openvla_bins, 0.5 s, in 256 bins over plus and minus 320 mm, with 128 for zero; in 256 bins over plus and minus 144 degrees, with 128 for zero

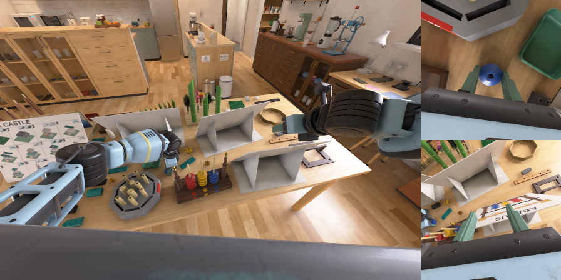R 252 -39 473, -6 4 100, 100 -6 7, 60. L -226 162 759, -24 75 61, -39 -65 65, 42. Base. Head 3 45. Camera 671, 0 -70 -71

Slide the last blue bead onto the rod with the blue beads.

128 128 128 128 128 128 138 134 103 101 128 134 134 75 128 128 128 128 128
